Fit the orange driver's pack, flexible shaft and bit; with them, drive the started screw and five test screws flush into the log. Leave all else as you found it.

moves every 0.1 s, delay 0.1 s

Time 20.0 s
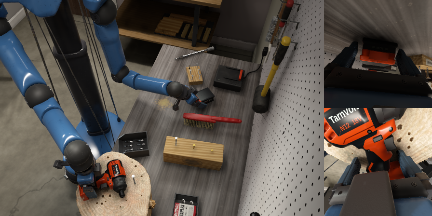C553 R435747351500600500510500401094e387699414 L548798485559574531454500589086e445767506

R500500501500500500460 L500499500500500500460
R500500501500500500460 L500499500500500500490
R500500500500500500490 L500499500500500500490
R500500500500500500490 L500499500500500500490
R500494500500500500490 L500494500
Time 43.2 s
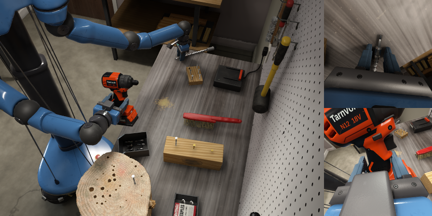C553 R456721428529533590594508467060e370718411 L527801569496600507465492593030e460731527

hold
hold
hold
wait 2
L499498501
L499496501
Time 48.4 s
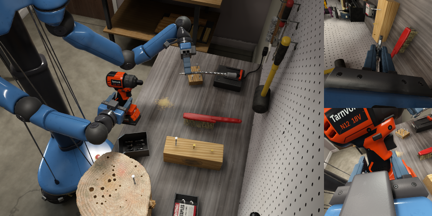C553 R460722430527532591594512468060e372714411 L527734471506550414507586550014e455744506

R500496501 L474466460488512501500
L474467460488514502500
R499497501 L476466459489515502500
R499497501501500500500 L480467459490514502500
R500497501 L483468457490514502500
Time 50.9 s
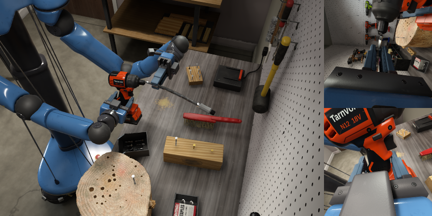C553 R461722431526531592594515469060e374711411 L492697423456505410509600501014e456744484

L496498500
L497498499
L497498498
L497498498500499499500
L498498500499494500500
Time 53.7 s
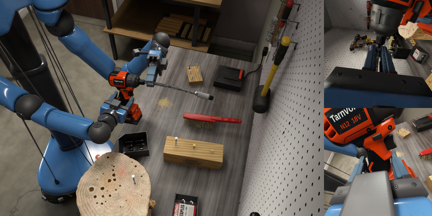C553 R461722431525531592594515469060e374711411 L488698425481503402507600502014e444753488

R501496498502503502500 L495498502499501499500
R499496499501502501500 L497497502499500499500
R498496499501500500500 L499497501
R497497500501499498500 L501497501500499500500
R496497500 L502498501
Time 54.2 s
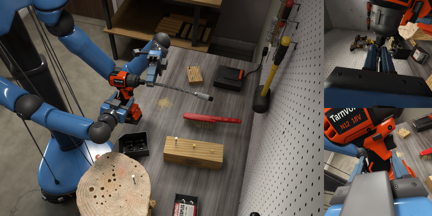C553 R461722431525531592594515469060e374710411 L488697425481503402508600501014e444753488

L502498501499499500500
hold
hold
L498498501500500500500
hold
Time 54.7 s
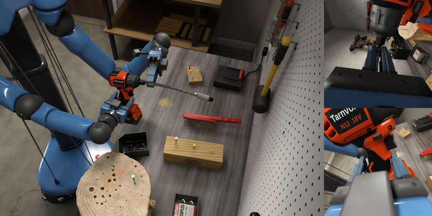C553 R461722431525531592594516469060e374711411 L488698425480503402507600501013e444753488

hold
hold
L498499501
hold
hold
L499498501
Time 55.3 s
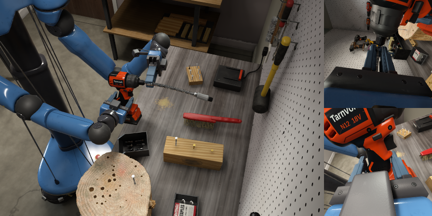C553 R461722431525531592594515469060e374711411 L487698425480503402507600502013e444754488

hold
L499498501500500500528
hold
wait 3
L498499501
hold
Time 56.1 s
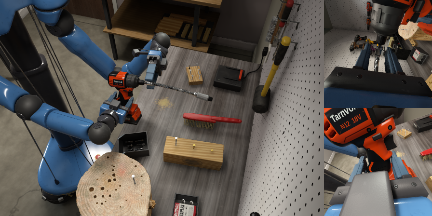C553 R461722431525531592594515470060e374711411 L488697425480503402507600502042e444753488

hold
L500498506500499500500
L504497517
L506497525499499499500
L505498527
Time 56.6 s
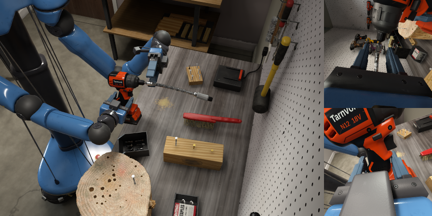C553 R461722431525530592594515470060e374711411 L489697430482503402507600502041e444753489

R495494500501499499500 L505502525501498501500
R489489498503499499500 L508509521504496503500
R483483495506498500500 L512517520508493505500
R478479493508497500500 L515522524510489507500
R476477493509496500500 L518525528511488507500
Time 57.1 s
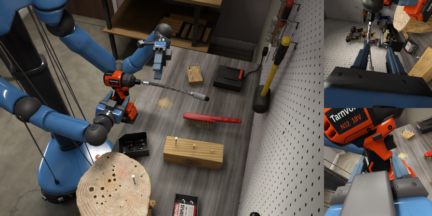C553 R456718429522525594594519473060e372714410 L495703442490510401501600510041e445753495

R475477493510496501500 L519526530511488507500
R476476494510496501500 L519526531511488508500
R476477494509496501500 L519527531511488508500
R475477493509497501500 L518527530511488508500
R475477493509497501500 L518526530511488508500
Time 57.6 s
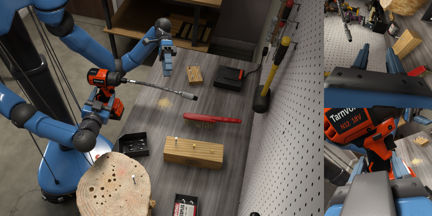C553 R443707425515509598595527483060e367719407 L507718459509530405482594528041e443754501

R475477493509496500500 L517526531511487508500
R475477493509496500500 L517525531511487508500
R475477493509496501500 L517526532511488508500
R476477493509496501500 L517526532511488508500
R476477493509495501500 L517525532511488508500
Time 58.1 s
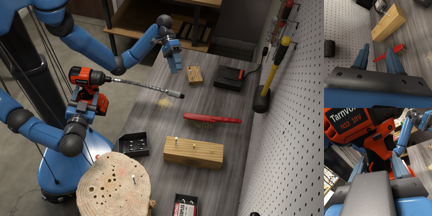C553 R430696421508493599594534494060e362725405 L517733475524551417460583540041e443753505

R475478492509495501500 L517525532511488508500
R475478491508495500500 L516525532511488508500
R475478491508494500500 L515525533511487508500
R475478491508493501500 L514524533511487508500
R475479491507493501500 L513524533511488508500
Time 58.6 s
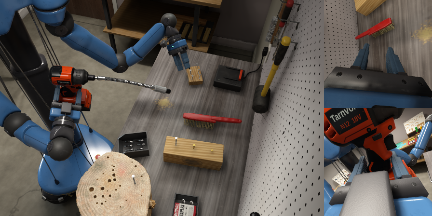C553 R417685416499478598592537510060e358728403 L527747493531571437439566543041e445751508

R475480491507493500500 L513523532511489509500
R475481491507493500500 L512521532511489509500
R476481490506493500500 L510520532512490510500
R477480490506493500500 L508519532512490510500
R477480490506493500500 L507518531511490510500
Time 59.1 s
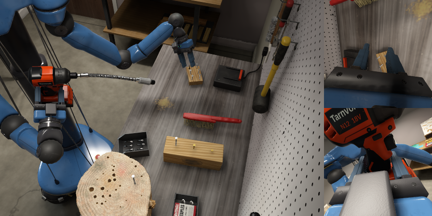C553 R403676410487467593588539526060e355730401 L534760510527587460420544541041e450747511

R477481490506493501500 L506517531511490511500
R478482490506493501500 L505517530512491511500
R478482491506493500500 L504516530512491511500
R478481491507493500500 L503515530511491511500
R477481490507493500500 L503515531511491511500
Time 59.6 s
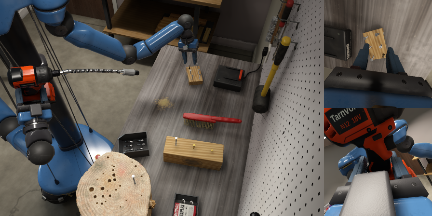C553 R391667404476457587582538542060e353731400 L537770527513598483407518532041e457740512

R479484491505494500500 L503517528511492509500
R483486493504495499500 L502519522509494507500
R489490496503496499500 L500521514506496504500
L500520506
R499496502 L500515502
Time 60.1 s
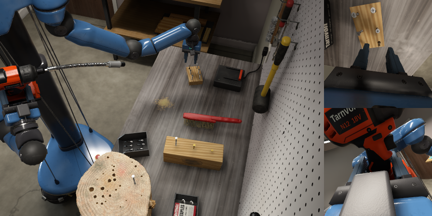C553 R383662400469450581577537552060e351732399 L538780538501600499402501522041e463734514

R499496502501500498500 L500506501500500500500
hold
L499499500
hold
R499497502
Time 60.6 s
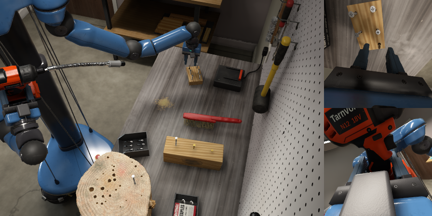C553 R383661400468450581577536553060e351732399 L539783538500600500402500522041e463734514

R499497502501500498500
L501500501
hold
hold
hold
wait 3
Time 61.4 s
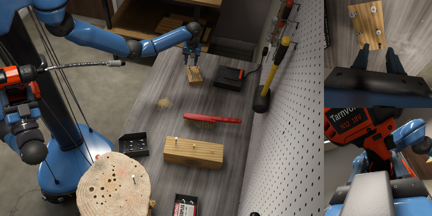C553 R383661400468450580577536553060e351732399 L539783538500600500402501522041e463734514

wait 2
L498503502500499500479
L497507503
L497510503
L498511503
L498512502
L499511501
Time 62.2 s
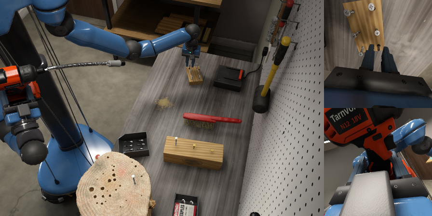C553 R383661400468450580577536553060e351732399 L538788539500600500402500521020e462735514

L499509501
L499507501
hold
hold
L500499500500500500479
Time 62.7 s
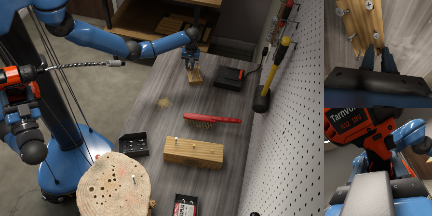C553 R383661400468450580577536553060e351732399 L538792539500600500402500521020e462735514

hold
hold
hold
hold
hold
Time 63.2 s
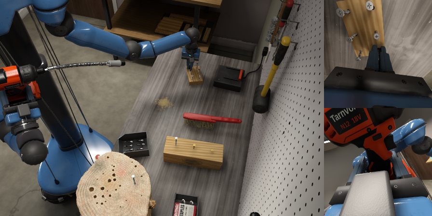C553 R383661400468450580577536553060e351732399 L538792539500600500402500521007e462735514

L499499501
L499495501
L499491501
L499487501
L499483501
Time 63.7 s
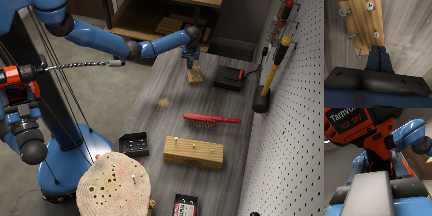C553 R383661400468450580577536553060e351732399 L538790539500600500402500521007e462735514

L499478501
L499475501
L500477501
L500482501
L499489501
